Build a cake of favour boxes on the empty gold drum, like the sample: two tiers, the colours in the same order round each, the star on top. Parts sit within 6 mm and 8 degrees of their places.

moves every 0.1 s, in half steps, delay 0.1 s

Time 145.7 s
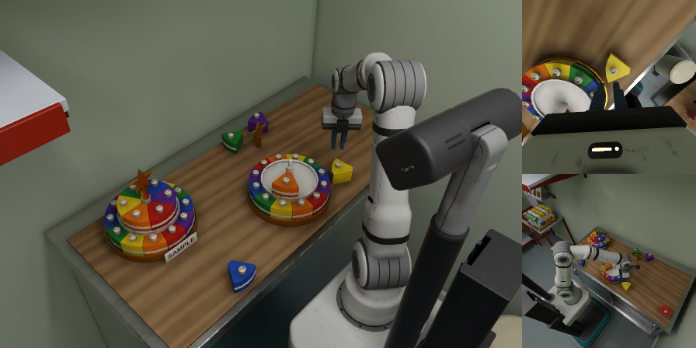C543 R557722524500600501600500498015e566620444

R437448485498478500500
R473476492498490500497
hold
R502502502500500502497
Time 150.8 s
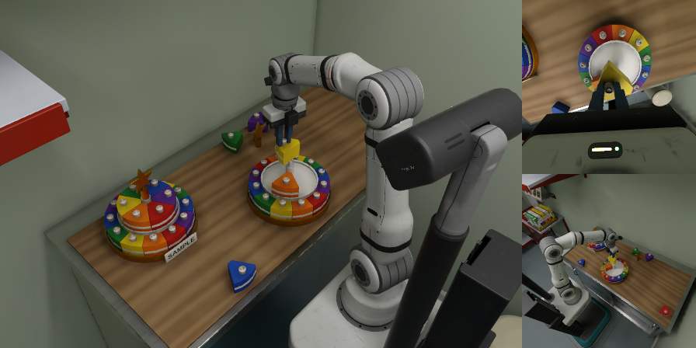C543 R514704504500600501585499553018e558616428

R459518482500488502500
R478534491
R493544497
R498546500
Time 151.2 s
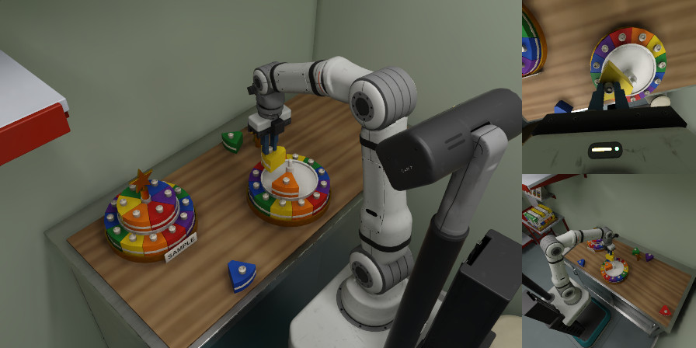C543 R506709501500600501580499559018e555616428

R500532502
R500514500
hold
hold
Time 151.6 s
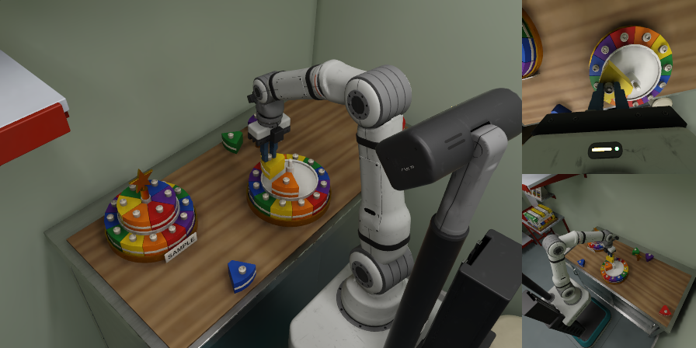C543 R506715501500600501581500559018e554617431

R500500500
hold
R500502500
R500508502500504498500
R500516502500508498500
R500524502
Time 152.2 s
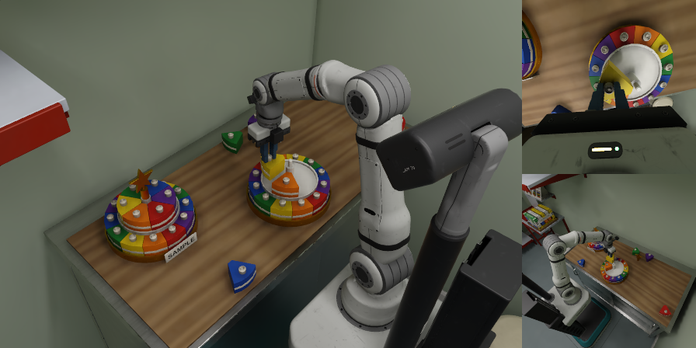C543 R506716501500600501582499558018e554617431

R502532502
R506534501
R506532501
R506526499
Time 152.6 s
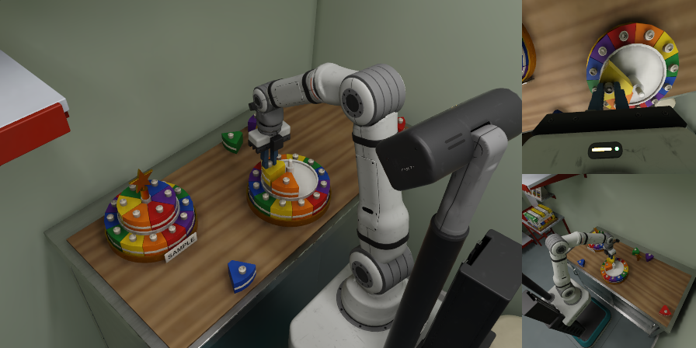C543 R507722501500600501583499556018e552618434

R506524499
R504522499
R502518500
R500512500
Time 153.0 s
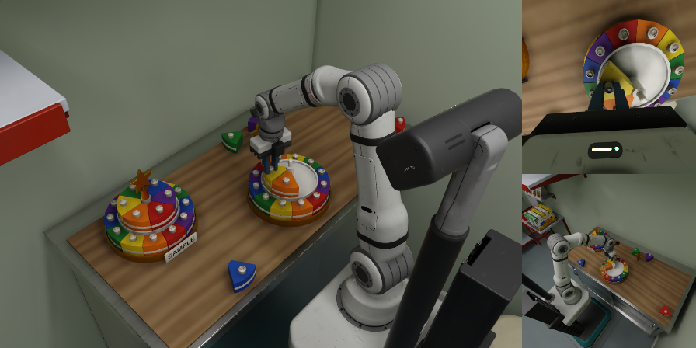C543 R507728501500600501583499556018e551619436

R500506500500500500508
hold
hold
hold
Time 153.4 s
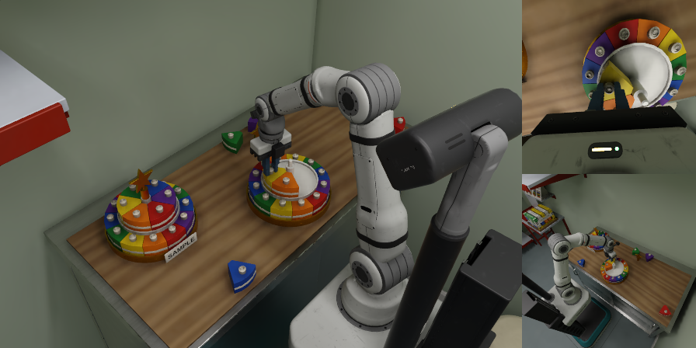C543 R507729501500600501583499556023e551619436

hold
R500500500
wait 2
R500492500
R500484500
R498470502
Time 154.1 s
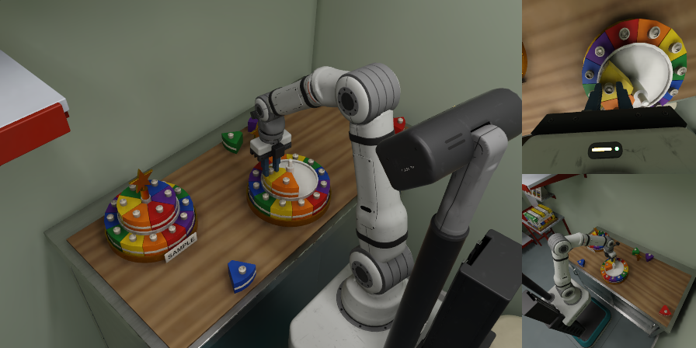C543 R507728501500600501583499556026e551619436

R495464507500500500509
R487472524500498500500
R478486544
R467496567500496500500
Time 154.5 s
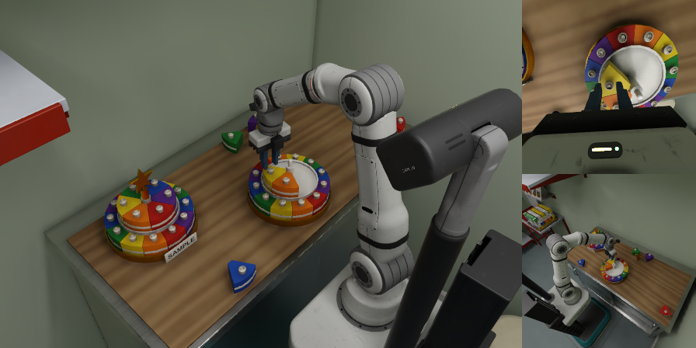C543 R506722503500600501582499557030e551619435

R457500581500494500500
R452502590500494502500
R451502594500494502500
R453500596500494500500
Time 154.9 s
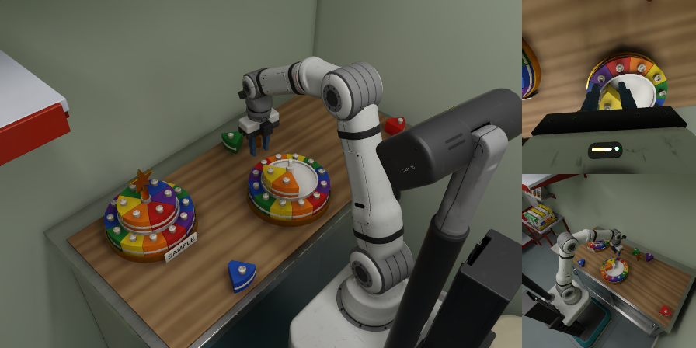C543 R498722519500600501580500560035e544625448

R451500596500494500500
R451500596502494500500
R451502594502494502500
R451506594502494502500
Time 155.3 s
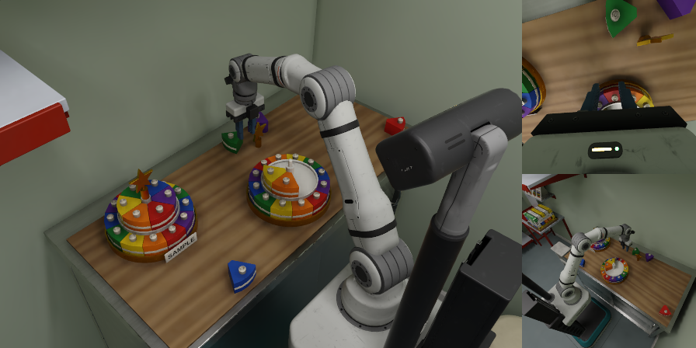C543 R488722539500600500578500563035e535637464

R453516592500494500500
R459538581
R467556565502496502500
R478558544
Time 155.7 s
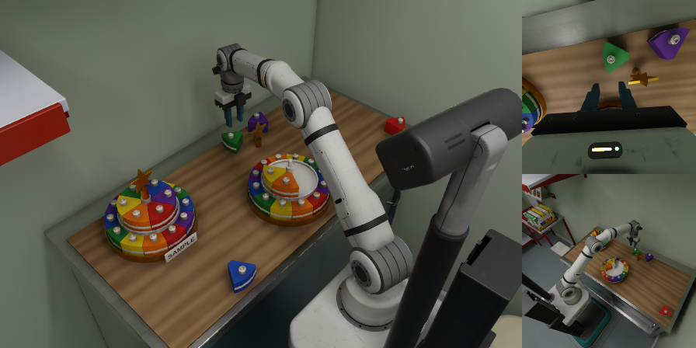C543 R478726558501600500575500566035e526656479

R487548524
R495530509
R500514502
hold
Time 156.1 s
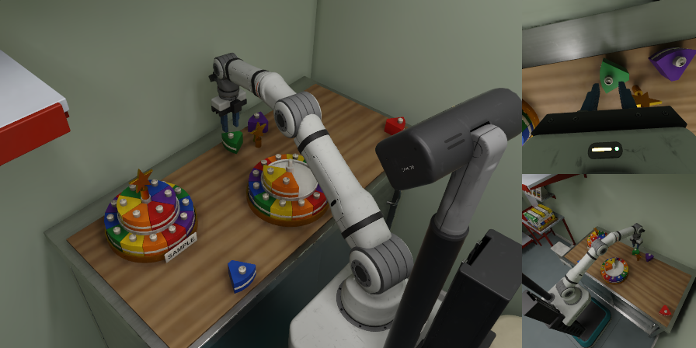C543 R475736564500600501574500567035e523666485

hold
hold
hold
R498512500
R498526500
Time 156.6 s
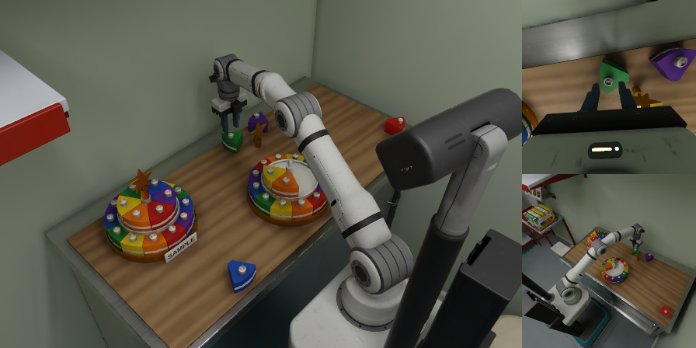C543 R475736564499600501574500567035e523666485

R498536498
R500534498500498498494
R500526500
R500516500500500500500
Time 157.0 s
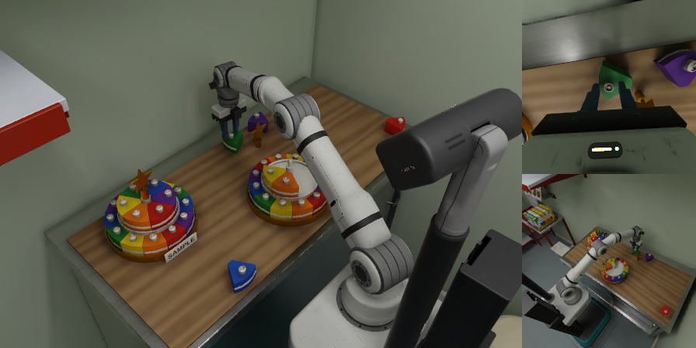C543 R475743564500600501574499568035e523667485

hold
hold
hold
R500500500500500500486
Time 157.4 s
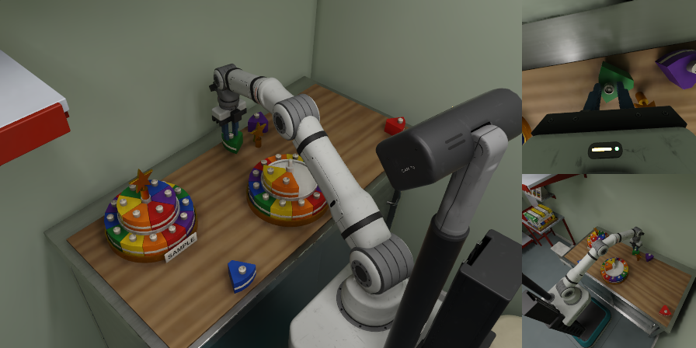C543 R475745564500600501574499567029e522668486

hold
hold
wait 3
R500496500
R499492496500502500500
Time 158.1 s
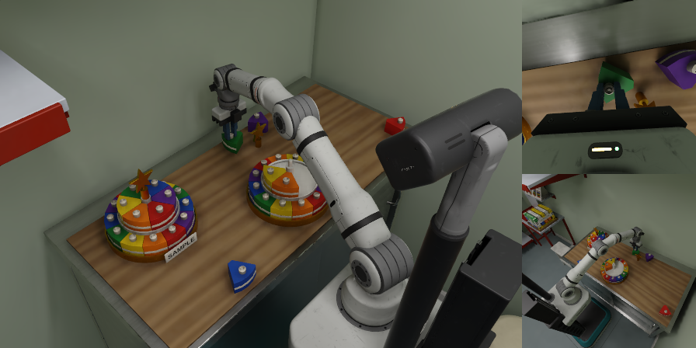C543 R475745564500600501574499567018e522668486

R502478484500512500500
R503464467500524500500
R511446440500542500500
R524436416500560500500
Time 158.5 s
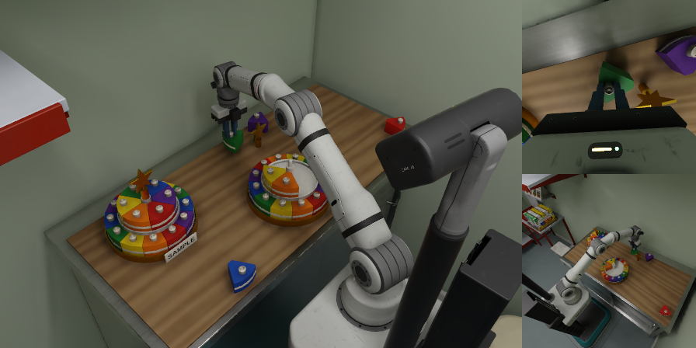C543 R475740559500600501582499558018e523663483

R543428405500574500500
R561428406498580500500
R574430412498582500500
R585430419498584500500
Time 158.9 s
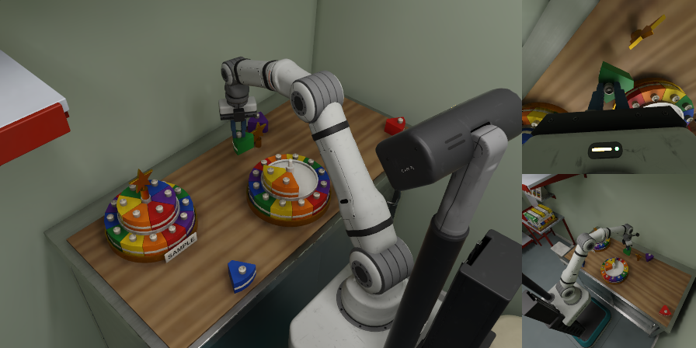C543 R485725540500600501600500508018e531641467

R590436422498584500500
R588446427498580500500
R575464434498572498500
R560480443498560498500
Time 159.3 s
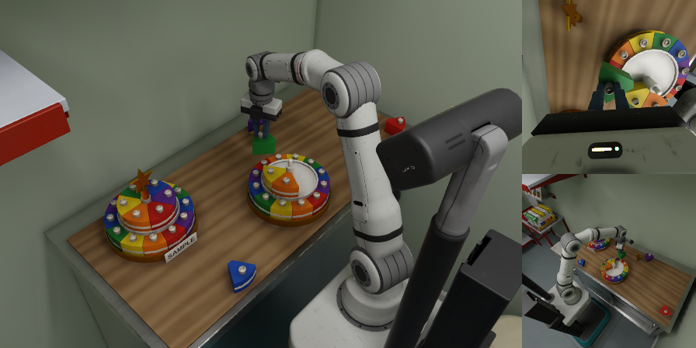C543 R503713524499600501588501452018e545625450

R537492462500540498500
R519500479500522500500
R507510493
R504516497
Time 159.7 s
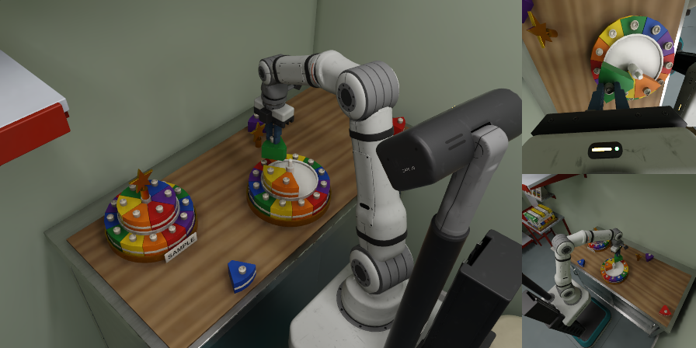C543 R510712517500600501573501431018e551620441

R502514500
R500508500500500500500
hold
hold
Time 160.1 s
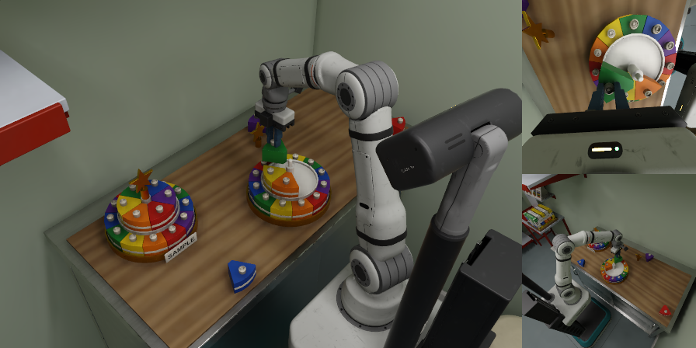C543 R510715517500600501573501431018e551621442

hold
R500506502
R502516502
R502528502
R502534500
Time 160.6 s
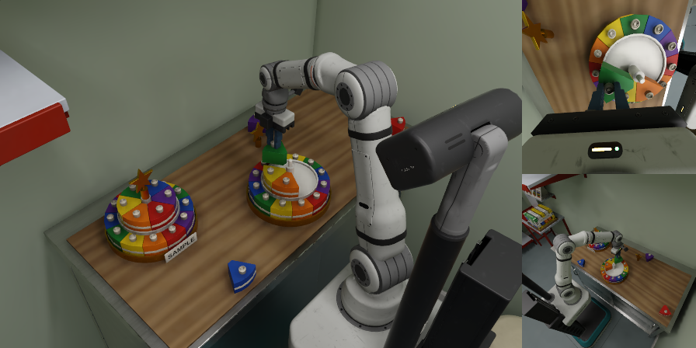C543 R510717517500600501573501431018e551621442

R501534496
R503530493
R505526493
R503524495
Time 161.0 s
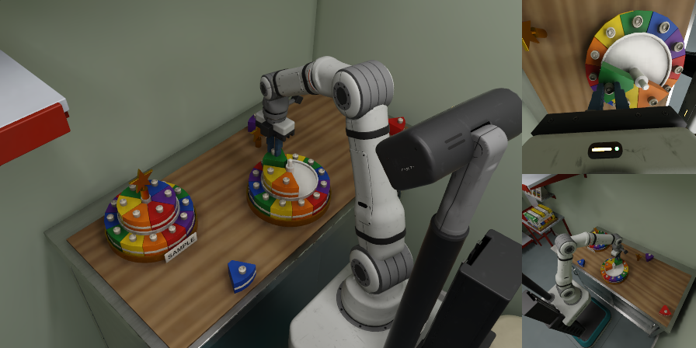C543 R511724517500600500573500431018e550622444

R502522498
R500520498
R500514500
R500506500500500500510
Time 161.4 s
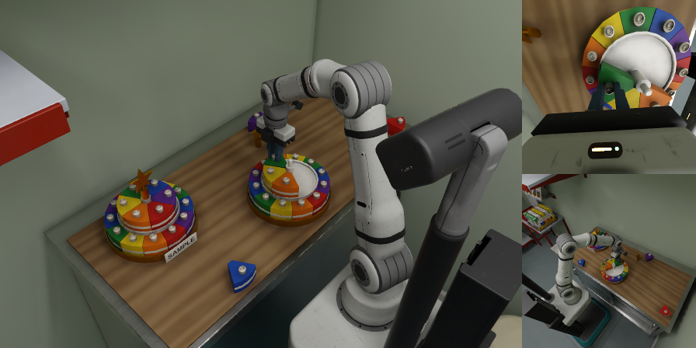C543 R511728516500600501573501431018e549622445

R500502500500500500508
hold
hold
hold
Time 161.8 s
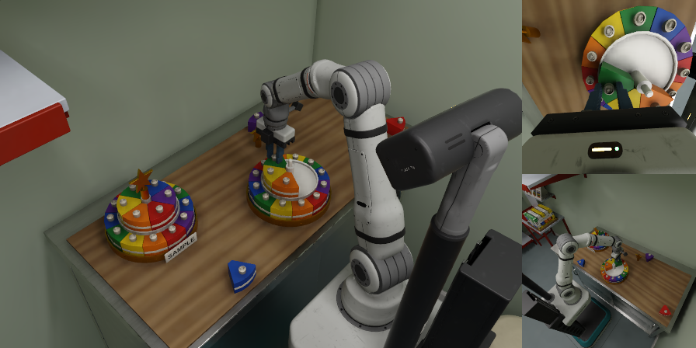C543 R511729516500600501573500431026e549623446

hold
R500490500
R499480496
R498466484
R493458469500500500509
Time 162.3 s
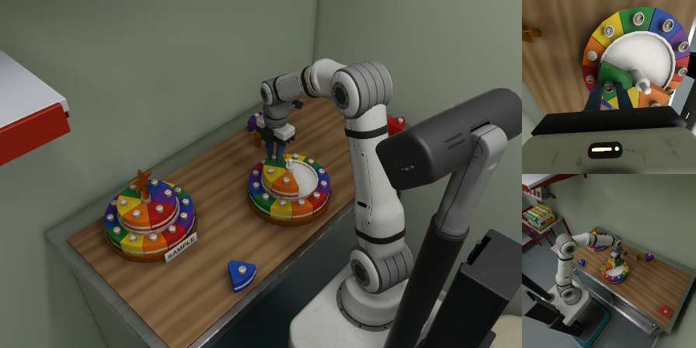C543 R511726516500600500573500431026e549622445

R486466443
R480482420
R474494403
R473498395
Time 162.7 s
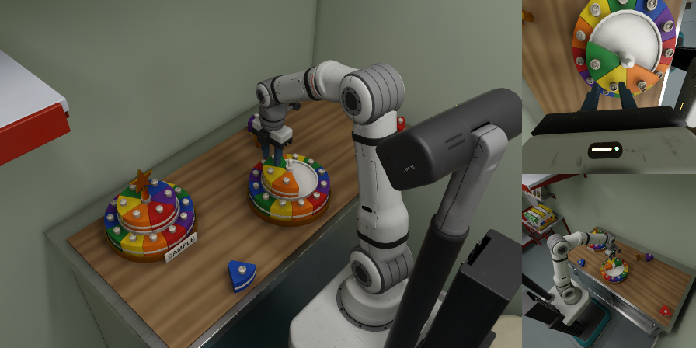C543 R507721503500600501573501431035e552619435

R472500391
R474500391
R472500391
R472500391
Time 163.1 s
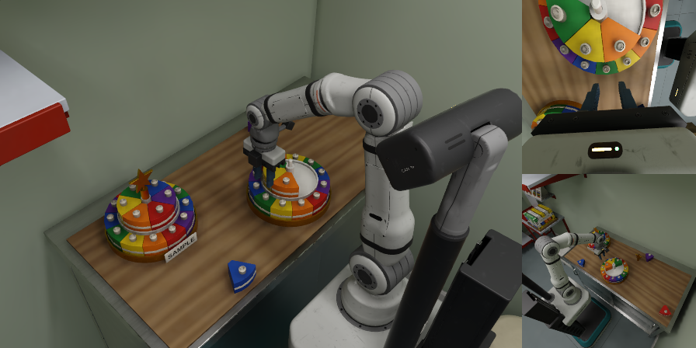C543 R502721480500600501573501431035e556615423

R472500391
R472500391
R472500391
R472500393
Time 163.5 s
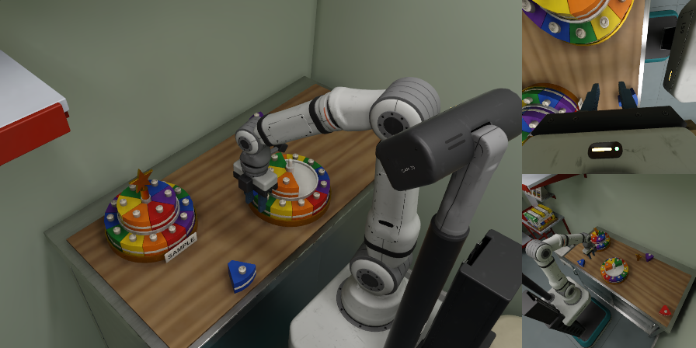C543 R496721457500600501573501431035e562614414

R472508393
R473520395
R474542407
R479560424
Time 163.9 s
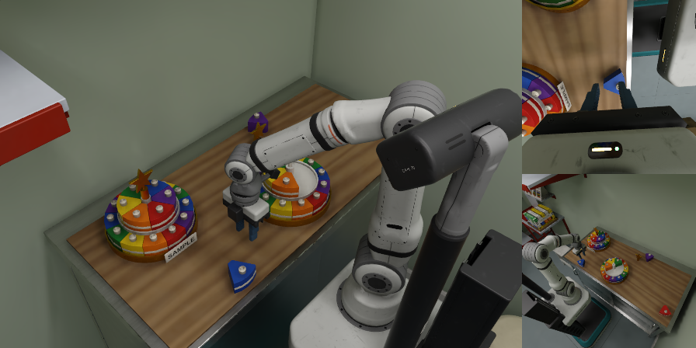C543 R491724435500600501573501431035e565614411

R487564449
R492556471
R496536488500500500500
R499516496
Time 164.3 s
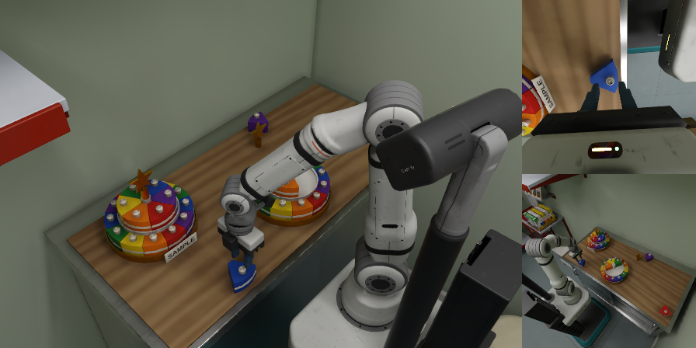C543 R488736426500600500573500431035e557614412

R500504500
R500500500
hold
hold
R500512500
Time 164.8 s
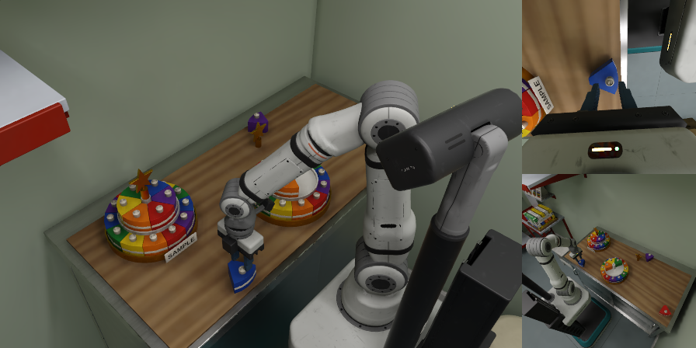C543 R488737426500600501573501431035e555615412

R502526500
R502534500
R502534500500500500494
R500526500
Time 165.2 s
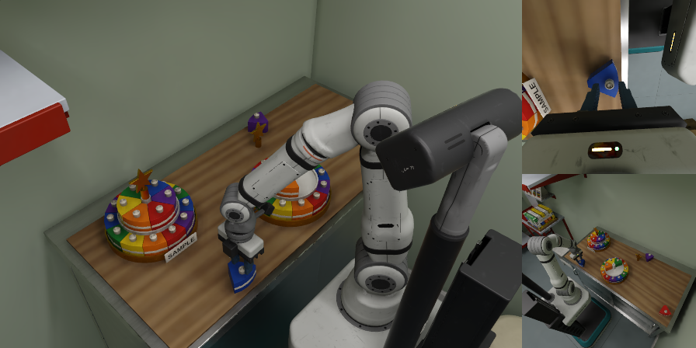C543 R488741426500600501573500431035e551615413

R498516500
hold
hold
R500500500500500502486
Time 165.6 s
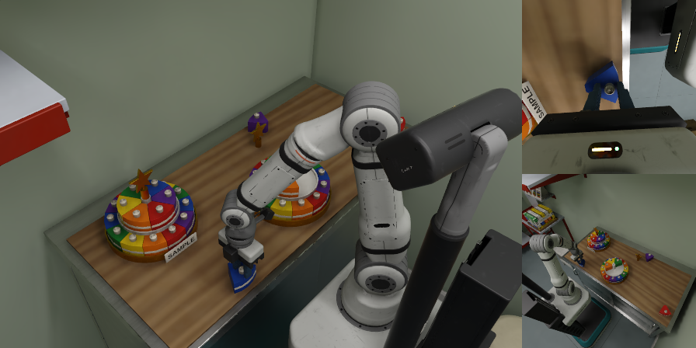C543 R488745426500600501573500431029e547616413

hold
hold
hold
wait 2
R502492500
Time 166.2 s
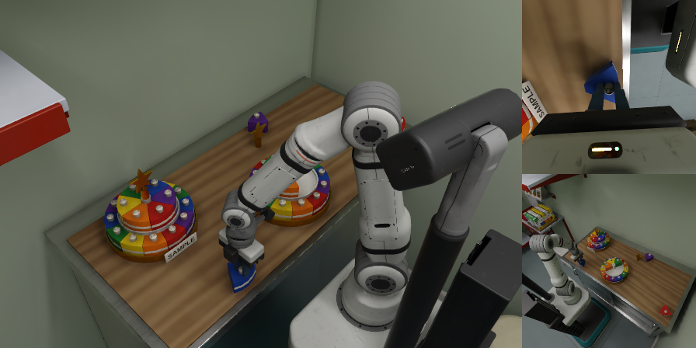C543 R488745426499600501573501431018e548616413

R503482504500498500500
R507462517500490500500
R513442534500478498500
R523424559500462500500
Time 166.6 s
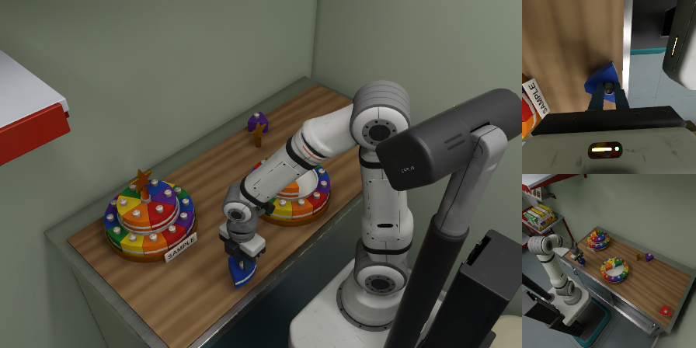C543 R489740428499600501576501435018e552615413

R534416582500448500500
R540418597500440500500
R541422603500436498500
R540424607502434498500
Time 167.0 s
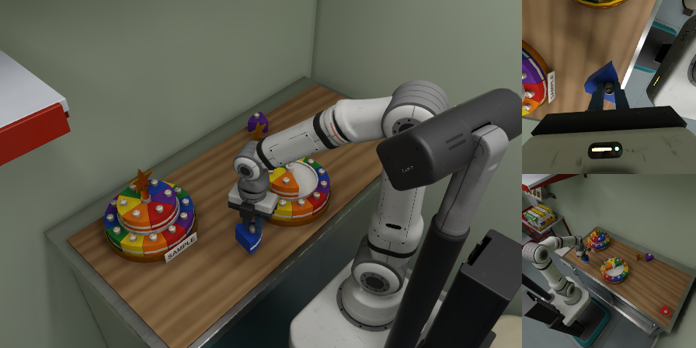C543 R496723445499600500595501467018e565614411

R542426609502432498500
R545436613502430498500
R545448617502428500500
R546470621502424500500
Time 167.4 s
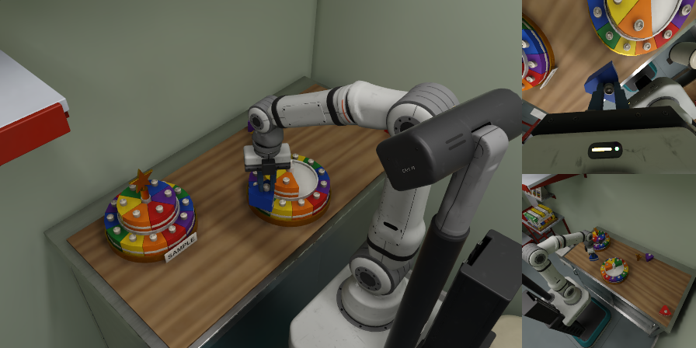C543 R505709468499600500599501516018e568614409

R548488624502422498500
R549498626502422498500
R549500626502424500500
R548500624502424500500
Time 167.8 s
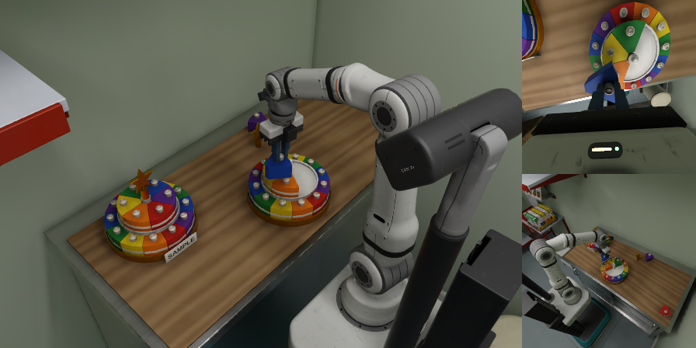C543 R515705493499600500575500566018e563614418

R546502621502426498500
R540502605502434498500
R532506584502446500500
R520514554502466500500
